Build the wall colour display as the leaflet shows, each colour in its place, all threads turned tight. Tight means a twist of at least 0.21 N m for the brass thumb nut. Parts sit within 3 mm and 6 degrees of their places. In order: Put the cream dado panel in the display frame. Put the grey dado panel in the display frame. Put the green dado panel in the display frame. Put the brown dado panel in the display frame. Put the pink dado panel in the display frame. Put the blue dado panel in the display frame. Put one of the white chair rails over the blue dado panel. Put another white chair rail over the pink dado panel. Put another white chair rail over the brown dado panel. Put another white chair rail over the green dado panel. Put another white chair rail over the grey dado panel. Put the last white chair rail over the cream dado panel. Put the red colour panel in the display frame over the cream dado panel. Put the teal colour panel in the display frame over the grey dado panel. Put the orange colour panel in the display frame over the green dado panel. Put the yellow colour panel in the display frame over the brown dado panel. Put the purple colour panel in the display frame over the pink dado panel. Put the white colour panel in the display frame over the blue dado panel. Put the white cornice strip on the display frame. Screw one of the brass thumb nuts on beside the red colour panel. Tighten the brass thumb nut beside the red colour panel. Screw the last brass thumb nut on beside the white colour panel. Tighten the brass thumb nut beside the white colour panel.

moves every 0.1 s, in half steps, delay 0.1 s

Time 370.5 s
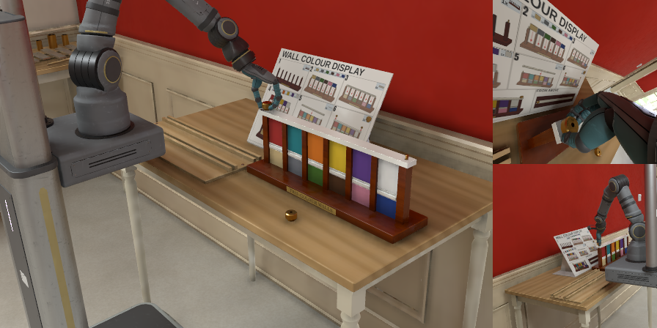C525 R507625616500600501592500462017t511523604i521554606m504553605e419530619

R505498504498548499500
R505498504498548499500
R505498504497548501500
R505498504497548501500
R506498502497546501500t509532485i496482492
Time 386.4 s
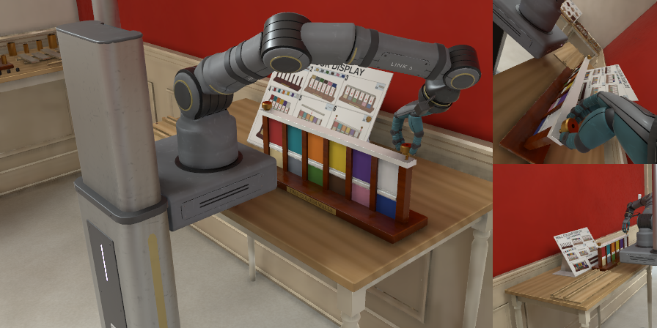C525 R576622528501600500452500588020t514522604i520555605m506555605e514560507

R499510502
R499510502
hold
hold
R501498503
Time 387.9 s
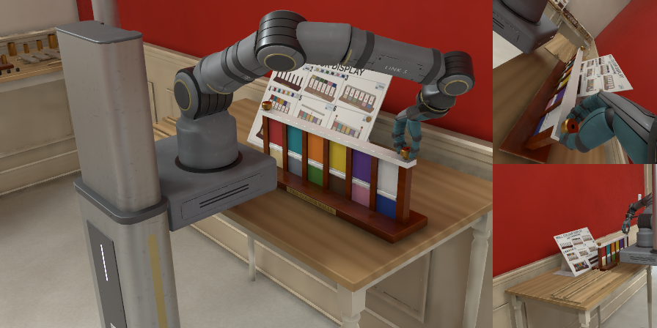C525 R576623528500600500471500596020t513521605i520553605m506554605e511558505

R503500503500628500500
R503500503500630500500
R506500502500630500500
R506500502500630500500
R504500500500626500500
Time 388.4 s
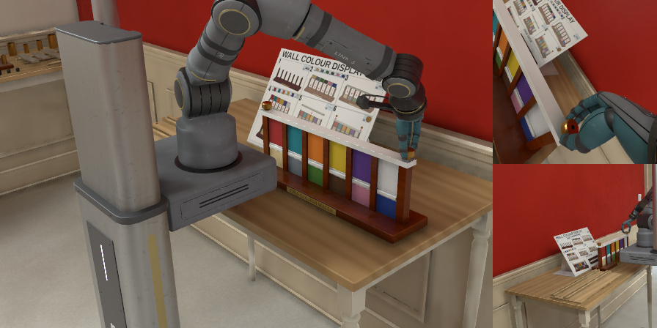C525 R576623528499600500569501573020t512520604i520553605m506554605e491538513

R504502500498610499500
R503502499498594499500t503514497
R503502499498582499500
R503502499498570499500
R504500501498560499500
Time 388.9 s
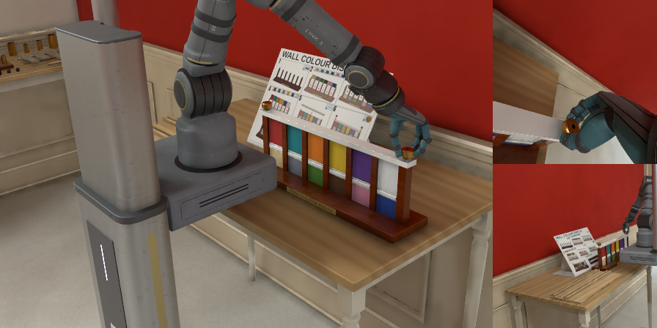C525 R576623528499600500600501510020t513522604i520554605m506555605e489530531

R504500501498550499500
R504500501500548500500
R504500500500546500500
R503502499497550501500e510502534
R503502499497566503500t503512497i499495498
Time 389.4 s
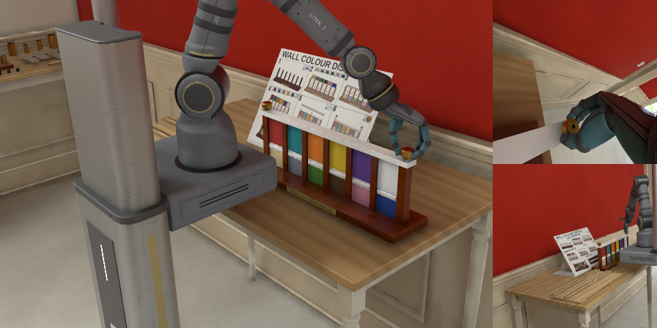C525 R576623528500600502594500465020t512522604i520554605m506555605e490528546

R503500497495586502500
R503500497496604500500
R503500497496618500500
R503500497496626500500
R501500496497628503500
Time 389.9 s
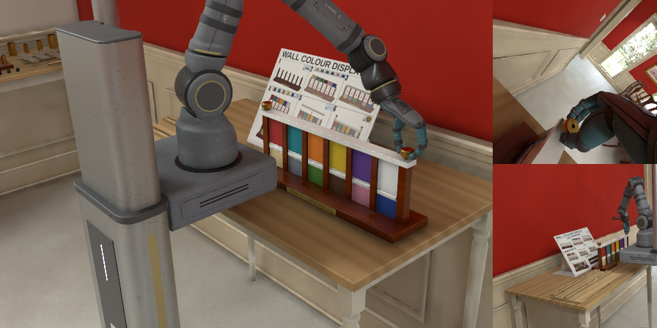C525 R576623527500600502557501418020t513522604i520554605m506555605e496530552

R501500498497630503500
R501500498499630504500
R500500500499630504500
R498500499499630504500
R497500501499628502500
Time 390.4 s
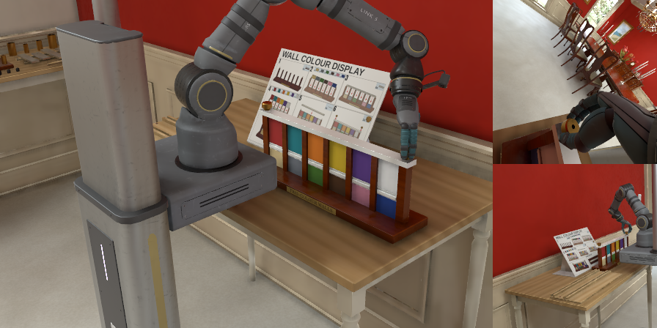C525 R576623527501600501454501411020t513521604i520554605m506555605e517545559

R497500501499628502500
R499500502499628502500
R499500502500630504500
R499500502501616503500
R499500502501598503500
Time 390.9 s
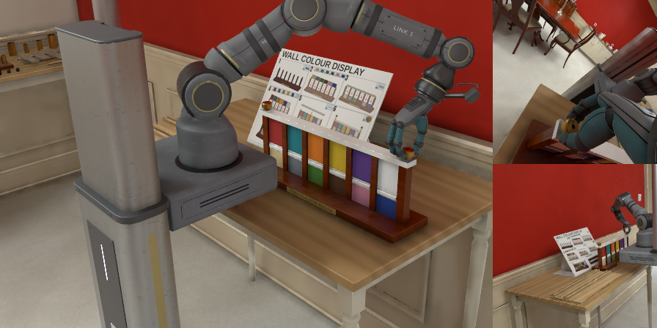C525 R576623527501600500401501488020t513521604i520554605m506555605e529558551

R497502501501580503500e519534496
R497502501501570503500e524552533
R499500504499548502500e519550544
R500498504500524500500
hold
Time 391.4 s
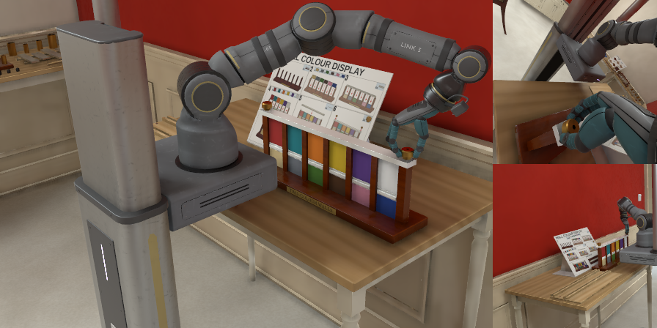C525 R576623527500600500409500542020t513521604i520553604m505554605e532566554

hold
hold
R501500503500496500500t502510497i500497499m499496499
R501500503500494500500t500504499i500499500m500499500
R501500503500490500500t500499500i500501500m500501500
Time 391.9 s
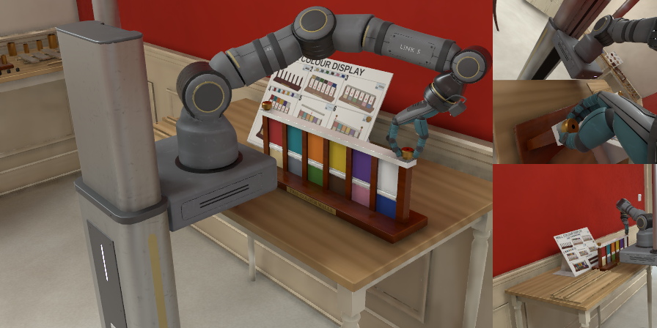C525 R576623527500600500409500541020t514521604i520554605m505555605e532566554

R499500502499482502500
R501500503500446500500t499498500i500502500m500502500
R502500501500404500500t499498500i500502500m500503500
R504498501500372500500t499495500i500505500m500506500
R504498501498360499500t499495500i500507500m500507500
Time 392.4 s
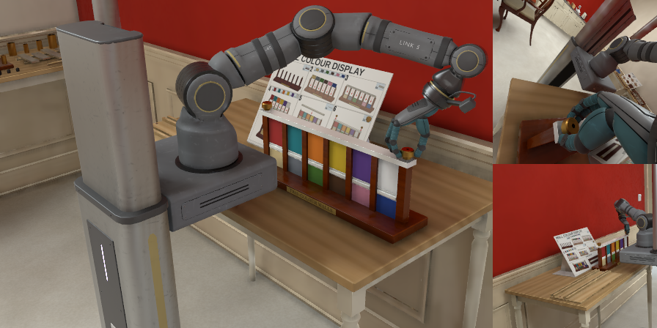C525 R576624528500600501400500495027t514518604i520557605m505558605e531565561

R502496501498358499500t499497500i500507500
R500496500498358499500
R500496500497358501500i500502500
R500498500497356501500
R500498500497356501500
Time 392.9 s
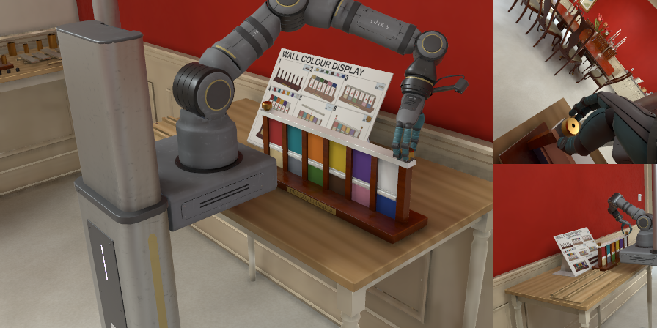C525 R576623527500600501446501416037t513515604i520564605m505564605e519555574

R500500500498356499500
R500500500500358500500
R500500500500358500500
R499500502500364500500
R499502502500370500500
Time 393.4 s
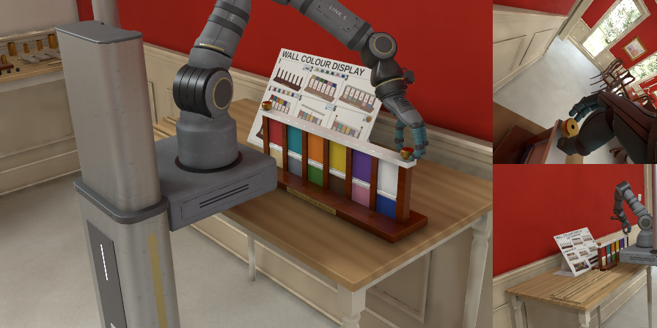C525 R576623527499600500557501418037t513515604i520564605m505564605e497534567

R499502502501392498500
R500500500501420498500
R502496501501442498500
R502496501501452498500
R500498500501456498500
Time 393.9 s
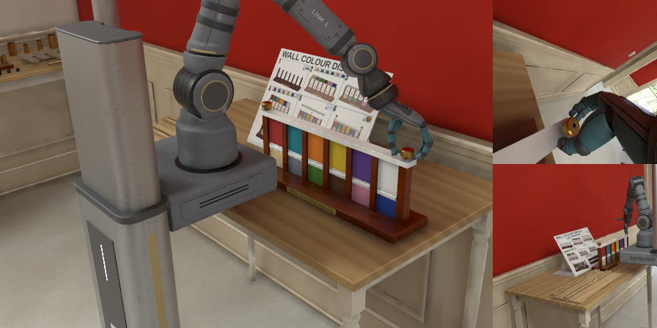C525 R576624528499600500594501466037t513515604i520564605m505564605e491529549

R501498498501456498500
R500498500500452500500
R502498501500444500500
R502498501502438501500
R504496501503434499500
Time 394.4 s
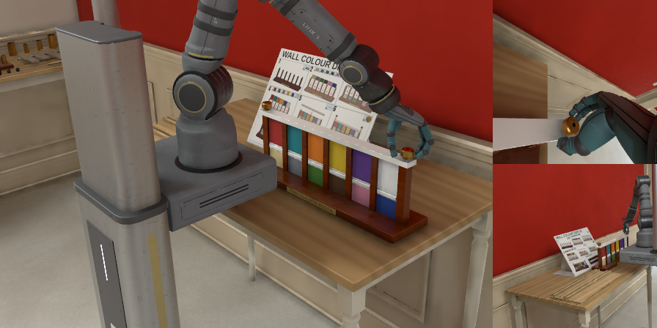C525 R576624527499600499600501503037t513515604i520564605m505564605e490529538

R504496501503428499500
R504498501501406498500
R502500501501382498500
R501500498500366500500
R501500498500360500500
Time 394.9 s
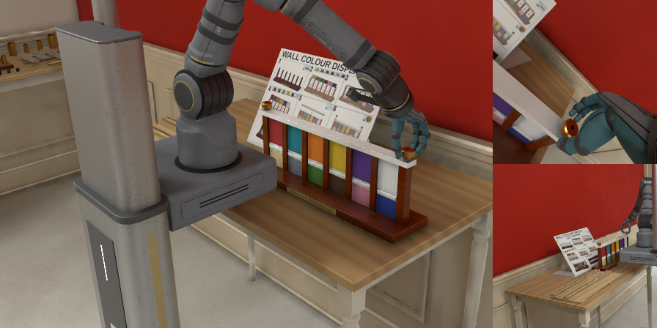C525 R576623528500600500579500562037t513515604i520564605m505564605e494532529

R499502497500358500500
R498504499499358502500
R499504497499358502500
R500502500499358502500
R500502500499358502500
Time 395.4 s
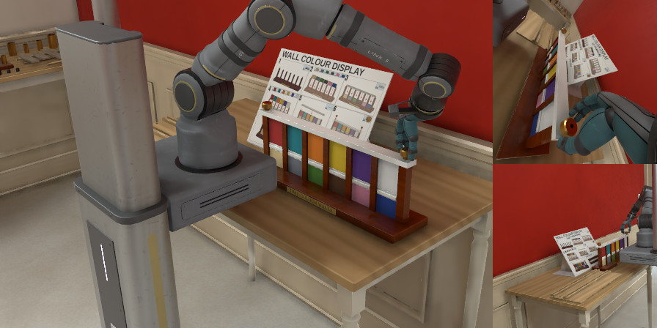C525 R576623528501600501484500599037t513515604i520564605m505564605e510546517

R500502500497370501500
R500502500497412501500
R501502503497456501500
hold
hold
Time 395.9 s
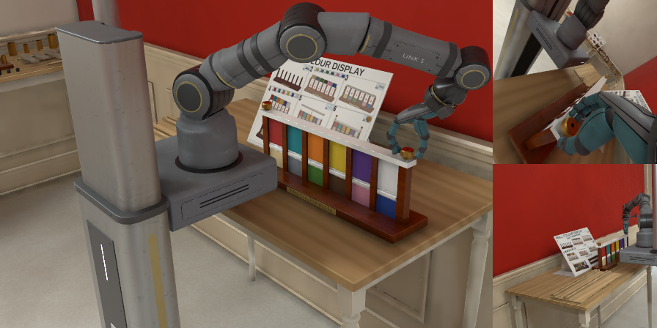C525 R576623528500600501423499564037t513515604i520564605m505564605e523559521

R500500500
Rt500504500i500498500m500496500
R501498498497502501500t500505500i500496500m500495500
R503498499497506501500t500505500m500495500
R503498499498508499500t500505500i500496501m500495500
R502500501498514499500t500504500i500496501m500495500
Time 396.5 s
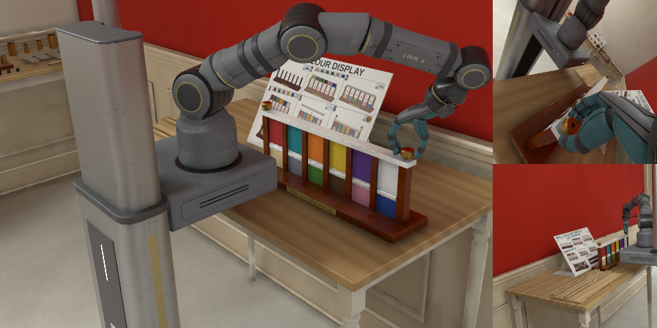C525 R576623527499600500424500565029t513519604i520561605m505559605e523559521

R500500500498522499500t500504500i500496500m500499500
R500500500500536500500t500504500i500499500
R501500498500568500500t500504500
R500500500501598498500t500503499i499496499m500496499
R500498500501620498500t501507498i499493498m500494498
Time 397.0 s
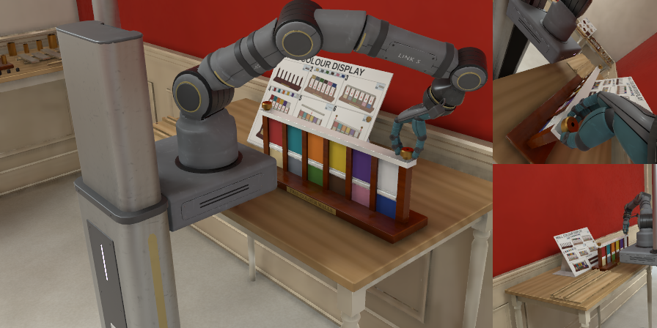C525 R577623527500600499440501580023t512523605i521559606m505558606e520556519

R499498502501628498500t502511497i499491498m500492498
R500498500500632500500t503511497m500494498
R500498500500632500500t503512497
R500498500501630498500
R500498500501630498500
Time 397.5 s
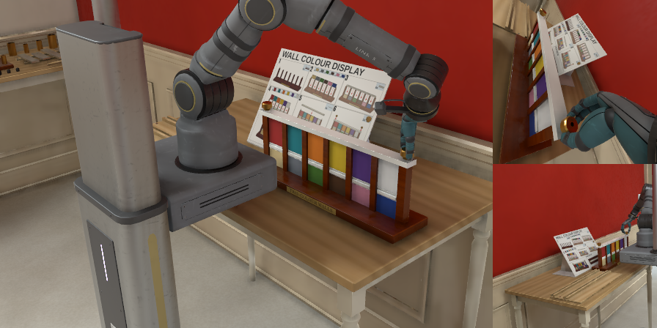C525 R577624527499600499539501592020t512523604i521556605m506555605e502538521

R499498502501630498500
R499498502500624500500
R501498503498608499500
R501500503498592499500
R501500503498580499500
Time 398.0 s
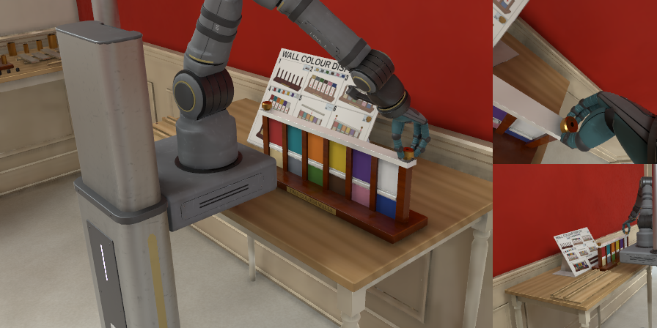C525 R576624527499600499595501532020t512523604i521556605m506555605e492530533

R501500503498570499500
R503498503498560499500
R503500503499554497500
R504498501498552499500
R504498501498552499500e510502547
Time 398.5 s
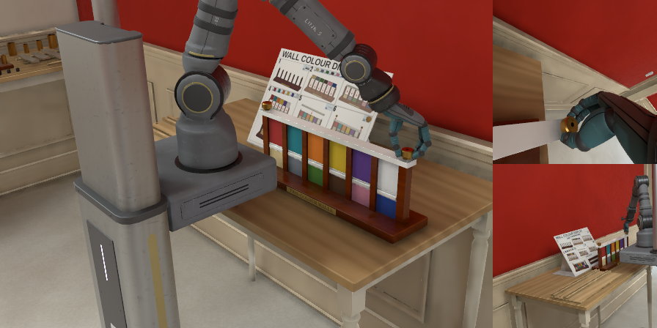C525 R576624527500600500597500476019t511523604i521556605m506555605e490528546

R504500501497564501500t505513497
R506500500498580499500
R506498500496598499500
R506498500494612500500
R506498500494622500500
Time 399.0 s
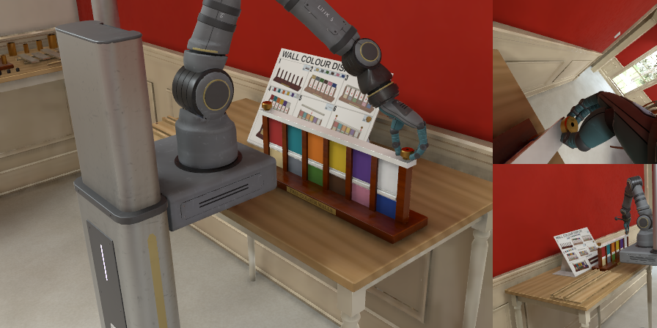C525 R576624527500600501574501433020t512523605i521556605m506555605e493530556

R506498500496626500500
R506498500497628501500
R506498500497630501500
R506498500497630501500
R505500498497630501500
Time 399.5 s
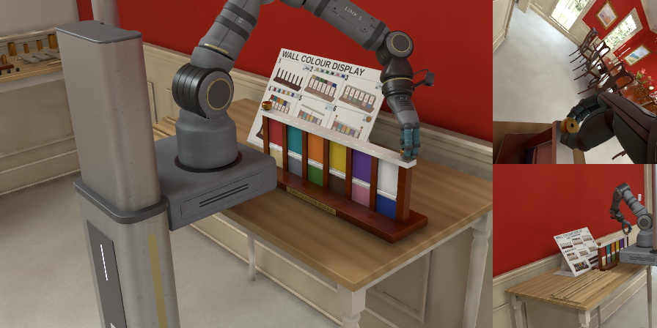C525 R576623527500600500489500401020t511522605i520555605m505554605e508541569

R505500498500628500500t506514496i499495499m500497499
R505500498500628500500
R505500498500628500500
R503500497499628502500
R502500494501624503500
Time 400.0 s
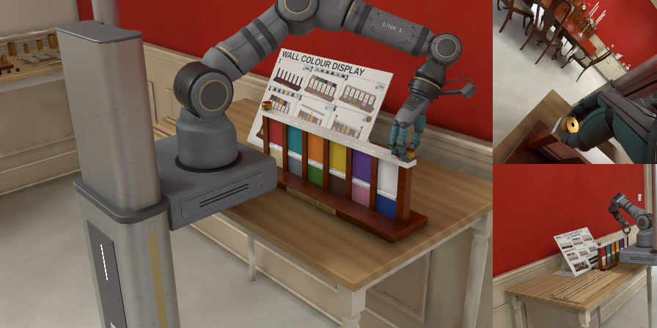C525 R576624528501600499408501462020t511524604i520556606m505556605e528560562

R502498494501608503500
R501498496502594501500
R498500495500580500500t506512497i499492498m499494499e514522482
R497500497500554500500e510522502
R497500497500528500500
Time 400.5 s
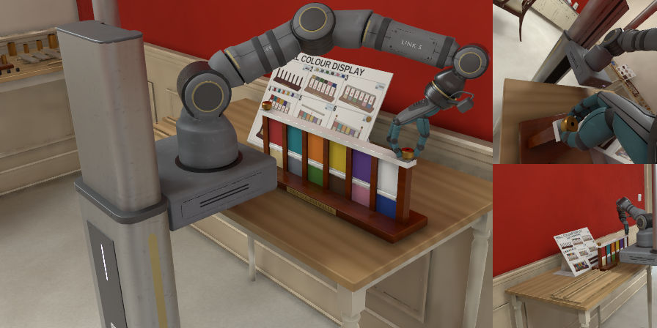C525 R577624528501600499405501531020t512524604i520557606m505556605e532565553

hold
hold
hold
R500500500500500500500
Rt505513496m501496498
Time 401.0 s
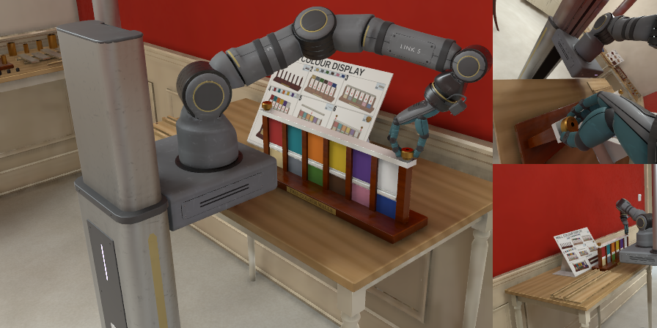C525 R577624528501600499410501543019t513524604i520556606m504555606e532566555

hold
R499500497
R500500500500500500500
hold
hold
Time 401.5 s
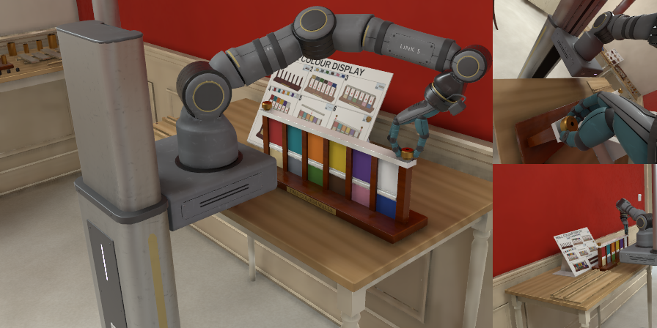C525 R577624528502600499410502544019t514524604i521557606m505555605e532566555

Rt502512496
R500500500500500500500
hold
hold
hold
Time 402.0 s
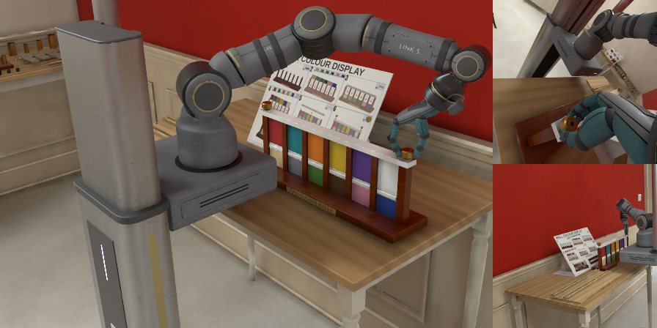C525 R577624528502600499411502545019t514524604i521557606m505555605e532566555

R499498497499492502500t502510497i499493498m500497499
R500498496500488504500t501504499i499497499m500499500
R500498494500486504500t500499500i500501500m500501500
R500500496500478504500i500501500m500501500
R500500496499442502500t500498500i500501500m500501500
R499500497499402502500t500497500i500502500m500501500
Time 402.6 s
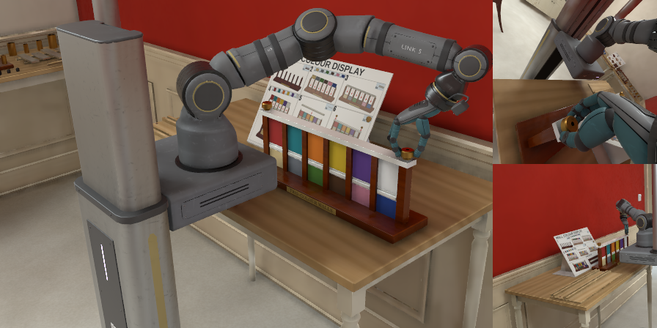C525 R577623527501600500408501539023t514523604i521559606m505557606e533567555

R500500500499372502500t500495500i500504500m500504499
R500498500499360502500t500494500i500505499m500506499e457460582
R499498502499358502500t499495500m501506499
R499498502497356503500i500502500m500503500
R499498502497358503500
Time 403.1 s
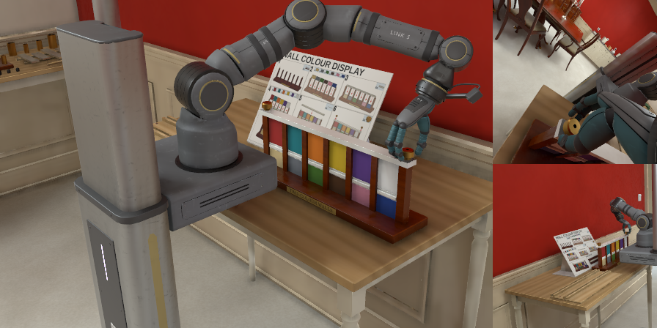C525 R577624527501600500411501454034t514517604i520564605m505563605e527562568

R499498502497358501500i500499500
R499498502499358502500m500499500
R499498502499356502500
R499500502497358501500
R499502502499358502500
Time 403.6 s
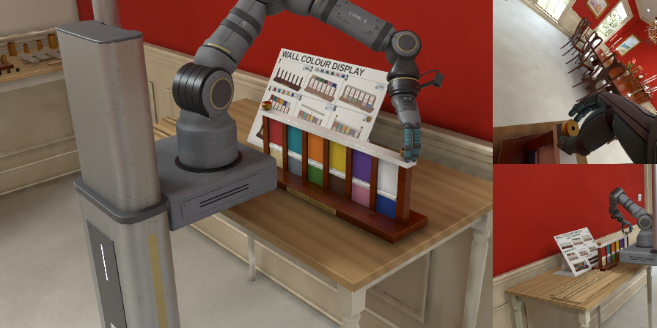C525 R577623527500600500497500400035t513516604i520563605m505564605e507545576

R499502502500362500500
R499502502502368501500
R499500502500392500500
R502496501501422498500
R502496501501444498500
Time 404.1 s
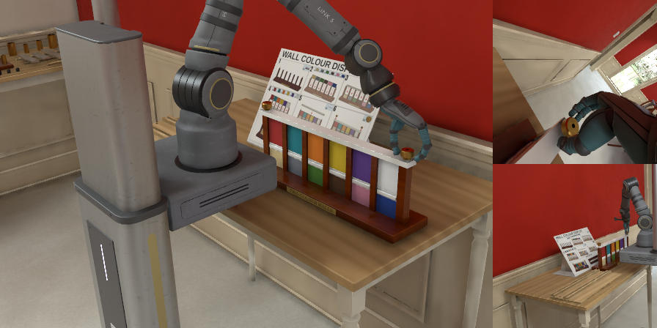C525 R576624527499600499583501444035t513515604i520563605m505564605e493530558

R502496501502454501500
R500498500500456500500
R501498498500456500500
R500498500500452500500
R502498501500444500500e498504454
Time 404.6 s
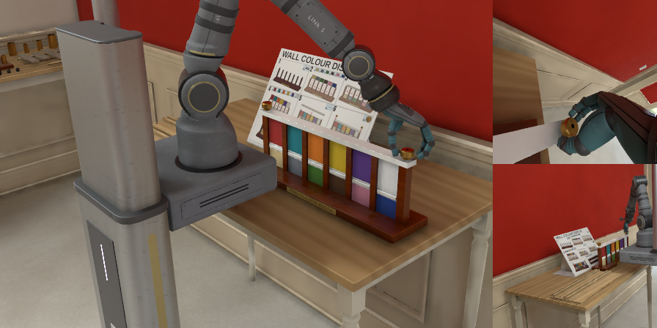C525 R576624527499600499598500479035t513515604i520563605m505564605e491528544

R502498501502438501500
R504498501503434499500
R504498501503428499500
R504498501501406498500
R504498501500382500500
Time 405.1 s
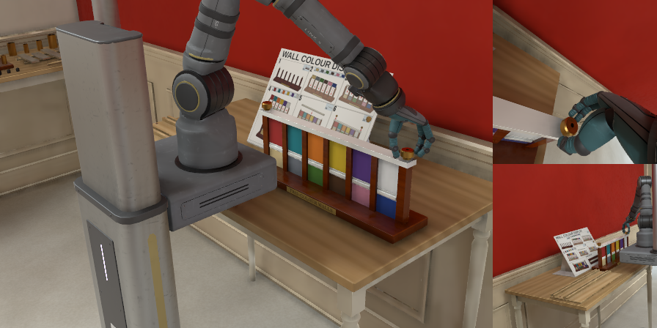C525 R576624527500600499596501530035t513515604i520563605m505564605e493530533

R502500501500366500500
R501500498501360503500
R499502497501358503500
R499502497499358502500
R498504499499358502500
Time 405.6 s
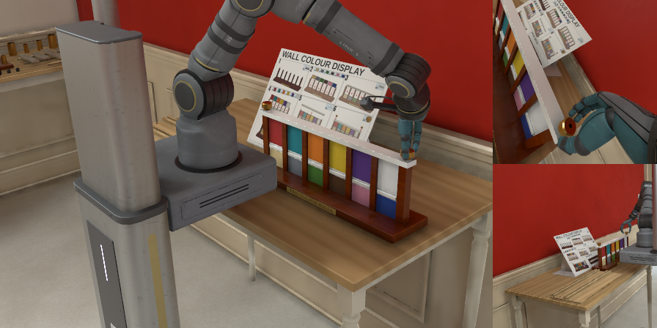C525 R577623527501600499536500593035t513515604i520563605m505564605e504539522

R498504499499358504500
R498504499497358503500
R500502500497370503500
R500502500497412501500
R500500500497456503500
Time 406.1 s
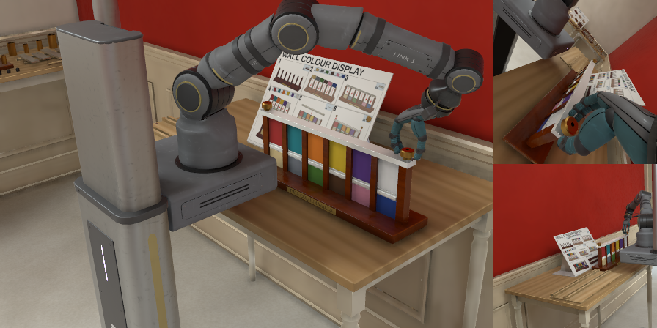C525 R577623527501600500437500578035t513515604i520563605m505564605e521556520

R500500500497486501500
hold
hold
R501502503500502500500t500503500i500497500m500497500
R501502503500506500500t500504500i500495500m500496500
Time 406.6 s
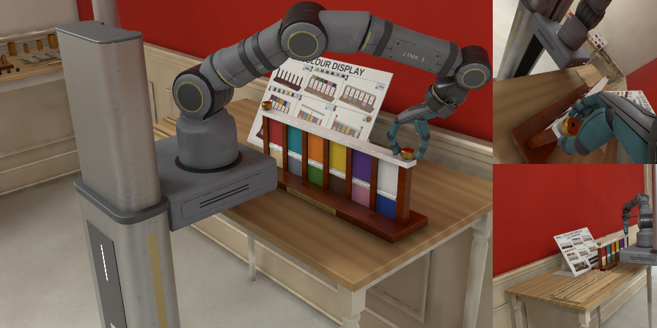C525 R577623527500600499423500564035t513516604i520563605m505564605e524558522

R501502503500508500500m500496500
R499500502500512500500t500504500i500496500m500496500
R499500502500520500500t500503500i499500500m500496500
R499500502500534500500t500503500m500496500
R502500501500566500500t499503500m500496500
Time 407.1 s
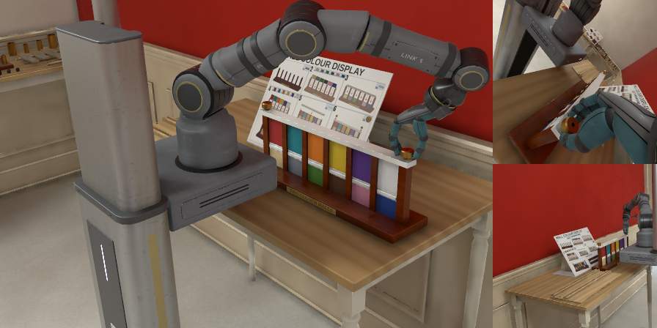C525 R577624527500600499432500573025t513521604i520559605m505557605e522557521

R500498500500596500500t499503500i500501500m500501500
R500498500500620500500t500499500m500501500
R498498499500628500500t501503499i500498499m500498499
R500498500501630498500t502508498i500495499m500495499
R500498500501630498500t502512497i500494499m500494498
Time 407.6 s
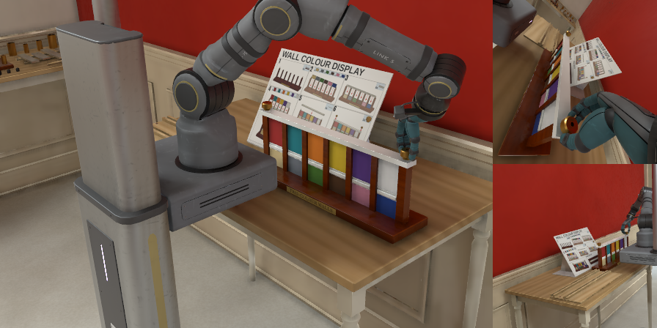C525 R577624527500600499508501600022t512522604i520558605m505555605e509544519

R499498502501630498500
R497498501500630500500t503511498m500496499
R499500504500630500500t503511497
R499500504500628500500
R499500504500612500500i499497499
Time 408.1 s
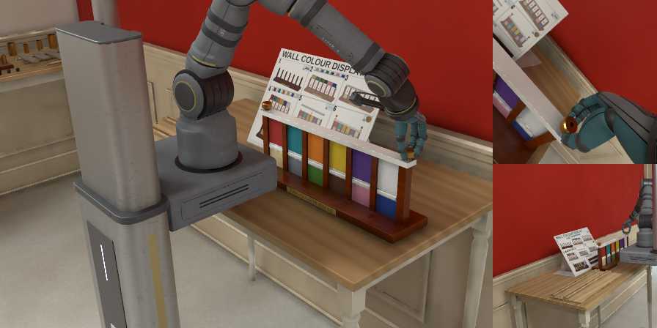C525 R577624527500600500582501558019t511523604i520556605m505553604e497534527

R499500504500596500500t504512497
R500500504498582499500
R500500504498572499500
R502500505498562499500
R504500506500554500500
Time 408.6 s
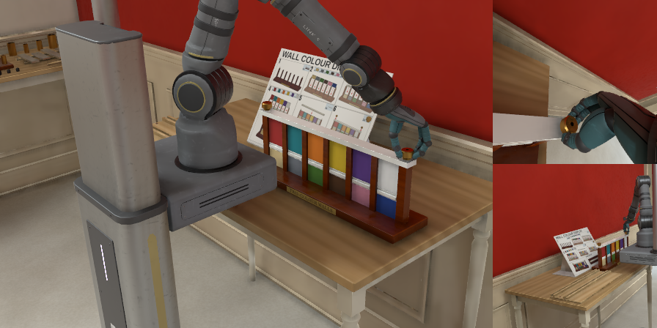C525 R576624527499600500600501493019t511524604i520557604m505554605e491529539

R504500506500550500500
R504500506498550499500e508502550
R504500506498558499500t505511498i499496500
R505500504498574499500
R507498505496588499500e525520579
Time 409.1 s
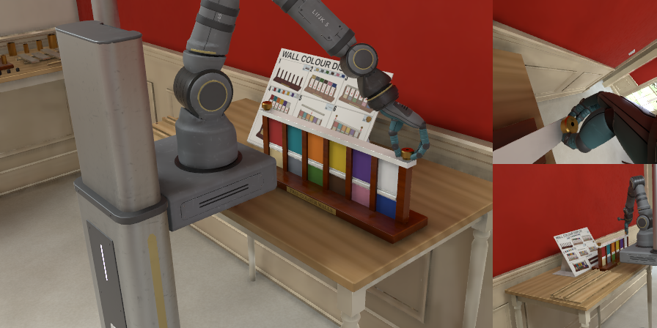C525 R576624527499600501586501448019t511524604i519557605m505554605e492529553

R507498503496604499500
R507498503496616499500
R507500503496626499500t506511497
R507500503498628499500
R507500503498630499500
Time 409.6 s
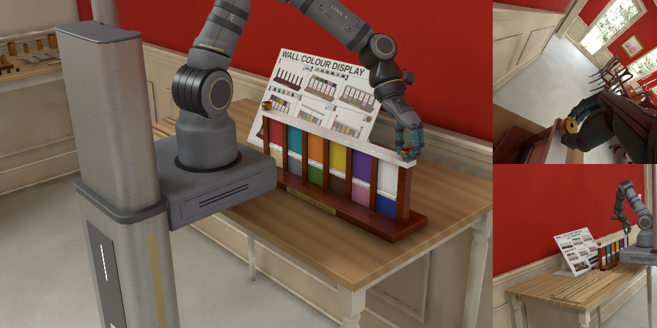C525 R576624527500600500526500403019t510522604i519555605m505553605e500535566

R507500503500630500500
R508500501499630502500
R506500500500628500500t507513497i500497499
R507502498500628500500
R507500498500630500500
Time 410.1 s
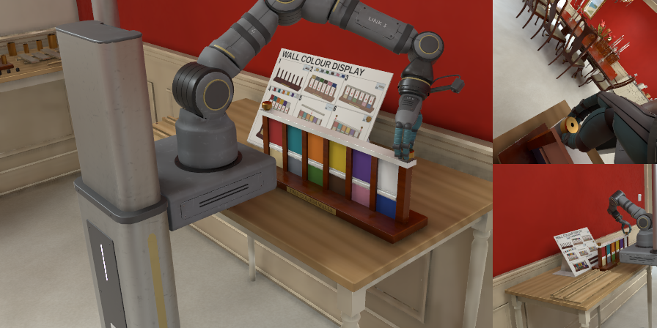C525 R576624528501600500428500431019t511524604i519557605m505554605e521555570

R506500496500630500500
R504500495502628501500t507510497i499495498m500495498
R502500494502618501500
R502500494502608501500
R498502495500594500500e517520468
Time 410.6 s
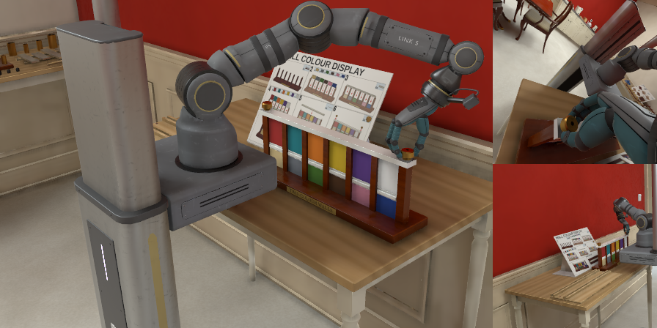C525 R577624528501600499401501516019t513524604i519558605m505554605e531565556

R498500495500564500500e510520491
Rt504510497i500494499
hold
R498500495
hold
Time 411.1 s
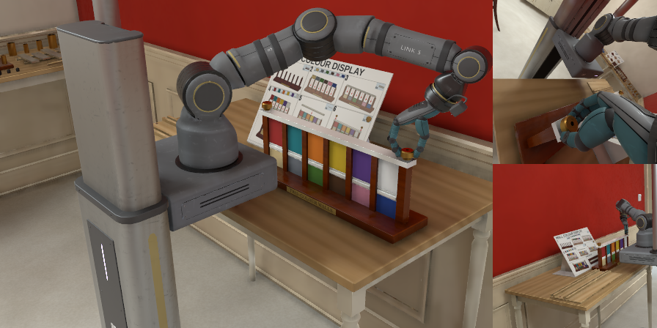C525 R577624528501600500409501542019t513524604i520557605m505554604e533567555

R501500498500500500500
hold
Rt503510497
R499500497
R500500500500500500500
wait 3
R500500500500500500500
hold
Rt502510498
hold
hold
R499500497499496502500t501505499i500497500m500498500
R500500496499494502500t500501500i500499500m500499500
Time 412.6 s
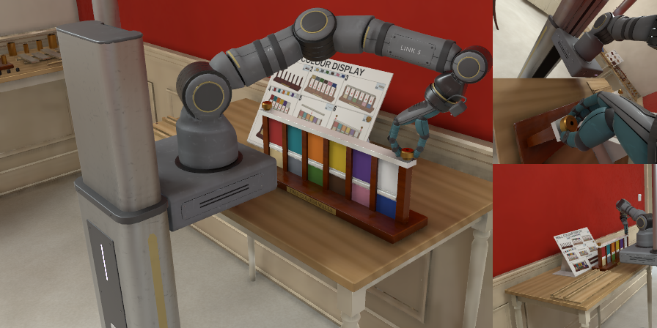C525 R577624528501600500410501543019t513524604i520557605m505554604e533567555

R498500493499490502500t500499500i500501500m500501500
R500500496499482502500t500498500i500502500m500502500
R500500496500446500500t501498500i500502500m500502500
R501500498500404500500t501497500i500503500m500502500
R500500500500372500500t500494500i500505500m500507500
